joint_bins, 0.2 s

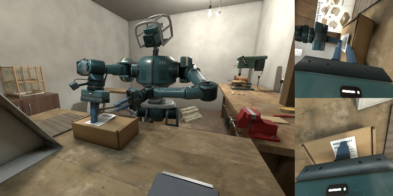R joints 94 29 -93 78 -95 85 -119, 579 -160 90, 17 -4 -98, -21 -98 1, 0. L joints 72 19 -97 118 -7 -63 3, 453 -114 108, 76 -60 -23, -25 5 -97, 16. Torso joints 329. Base. Camera 1036 167 298, -95 -22 -23, -22 98 -1

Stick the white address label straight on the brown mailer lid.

134 133 131 143 131 135 137 0 133 136 132 154 137 110 122 47 128 128 128 128
